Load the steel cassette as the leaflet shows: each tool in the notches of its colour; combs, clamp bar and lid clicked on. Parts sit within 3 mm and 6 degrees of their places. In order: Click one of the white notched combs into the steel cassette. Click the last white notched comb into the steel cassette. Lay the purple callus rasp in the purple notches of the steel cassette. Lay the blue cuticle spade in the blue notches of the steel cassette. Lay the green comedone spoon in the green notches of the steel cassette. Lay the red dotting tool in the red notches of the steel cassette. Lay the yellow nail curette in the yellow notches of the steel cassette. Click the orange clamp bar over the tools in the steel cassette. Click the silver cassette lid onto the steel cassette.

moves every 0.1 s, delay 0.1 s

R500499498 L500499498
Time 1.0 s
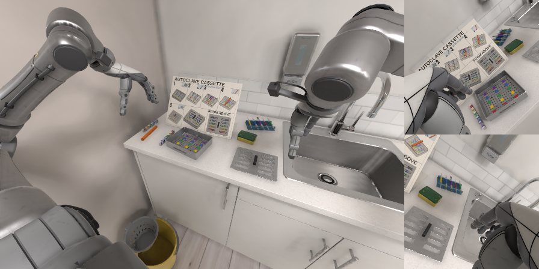C535 R564564335500600500554500584104t509490633i525612635m507613635r489613631e624522266 L449553368500600500446500416104t509510633i525388635m507387635r489387631e373556313 E533535

Li499500500m500502500
Li497500500m499521498r499511501
Li494500500m498547484r499545493
Li493500500m500557458r500563468
Lm501540455r501552444
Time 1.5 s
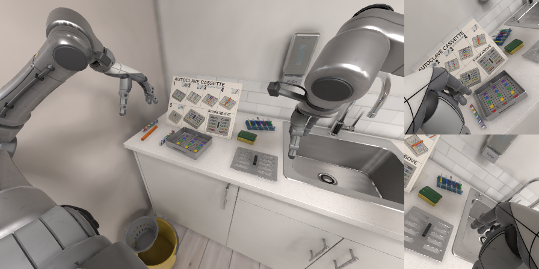C535 R564564335500600500554500584104t509490633i525612635m507613635r489613631e624522266 L448553368500600500446500416087t509510633i520388635m505425625r487420629e373556313 E533535

Lm502516469r502523451
Lm501504488
Lm500501493r500499492
Lt500498501i499501500m500500495
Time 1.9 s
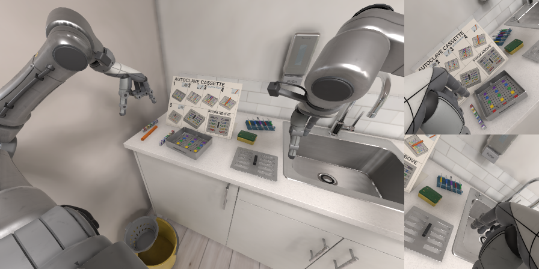C535 R564564335500600500554500584104t509490633i525612635m507613635r489613631e624522266 L448553368500600500446500416073t509510633i517389635m507453585r489457573e373556313 E533535

L501501501500502500500t501494501i500504501r500500499
L501505505500505500500t502491501i500507501
L501512512500511500500t502490500i500507499
L502520521501517500500i500504499
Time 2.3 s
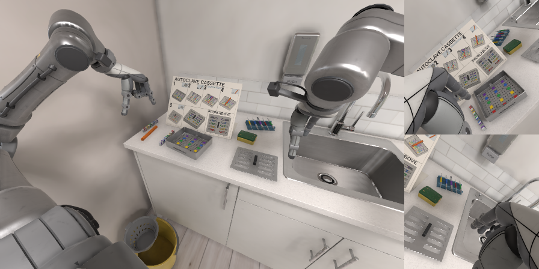C535 R564564335500600500554500584104t509490633i525612635m507613635r489613631e624522267 L449555370500600499442499419061t510504634i517399637m507453581r489457571e373557313 E533535

L503528529501523500500i500503498
L504533534500527500500t501498499i500504499
L504536537500529499500t501495500i500507500
L504536538501530499500t502491500i500509500
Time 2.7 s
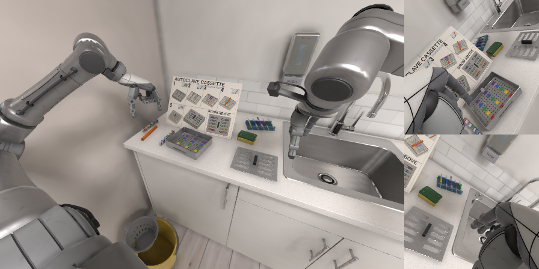C535 R564564335500600500554500584104t509490633i525612635m507613635r489613631e624522266 L450568383499600499418499443052t511497634i517404635m507453581r489457571e375557317 E533535

L504536538502530499500t502490500i500511500
L503536539502530499500t502489500i500511500e527505534
L502536539501530499500t502489500i500511500e537523542
L504536539501530500500t502491500i500511500
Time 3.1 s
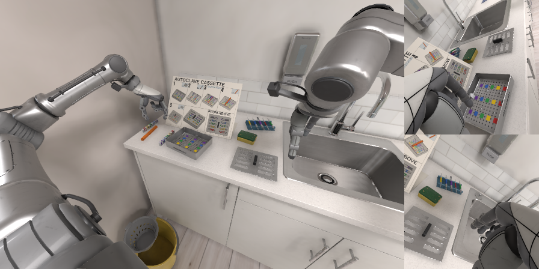C535 R564564335500600500554500584104t509490633i525612635m507613635r489613631e624522267 L451583400500600499401500484032t513484634i517418636m507453581r489457571e386560330 E533535

L505536537501529500500t501493500i499511500
L505535535501528500500t501493501i499506500
L505534529501524501500t501492500i500506499
L504534521501519501500t500500499
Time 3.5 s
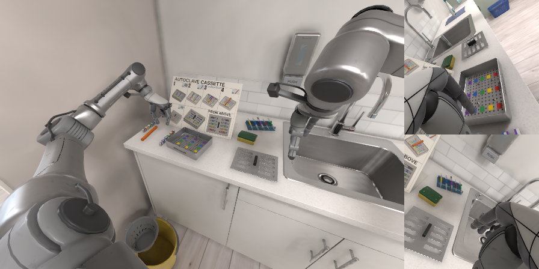C535 R564564334500600500554500584104t509490633i525612635m507613635r489613631e624522266 L452599416501600499403501525017t514474634i516429636m507453580r489457571e407569346 E533535

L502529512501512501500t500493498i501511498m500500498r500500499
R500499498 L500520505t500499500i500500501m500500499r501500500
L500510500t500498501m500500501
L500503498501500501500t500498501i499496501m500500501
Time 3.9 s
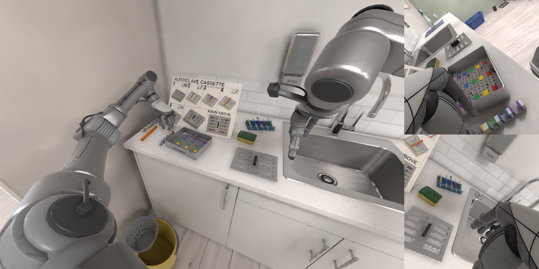C535 R564564334500600500554500584104t509490633i525612635m507613635r489613631e624522266 L452610421501600499408501539010t515470634i517434635m507453579r490457571e415572350 E533535

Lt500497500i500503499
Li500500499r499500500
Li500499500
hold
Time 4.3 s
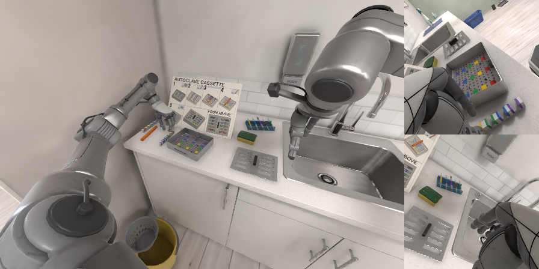C535 R564564334500600500554500584104t509490633i525612635m507613635r489613631e624522266 L453611421500600500408500539008t516468634i517434635m507453580r489457571e415572350 E533535

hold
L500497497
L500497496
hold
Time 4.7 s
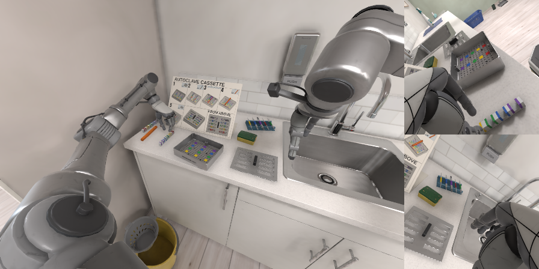C535 R564564334500600500554500584104t509490633i525612635m507613635r489613631e624522266 L453611421500600500408500539008t516467634i517432635m507453580r489457571e415572350 E533535

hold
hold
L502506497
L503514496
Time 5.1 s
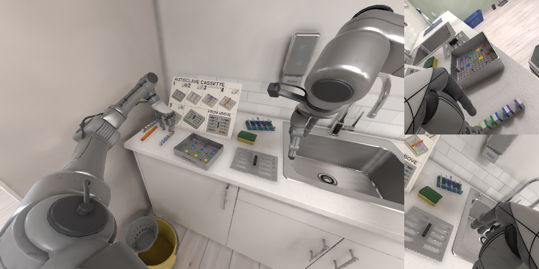C535 R564564334500600500554500584104t509490633i525612635m507613635r489613631e624522266 L453611421500600500408500539008t516467634i517432635m507453580r489457571e414573350 E533535

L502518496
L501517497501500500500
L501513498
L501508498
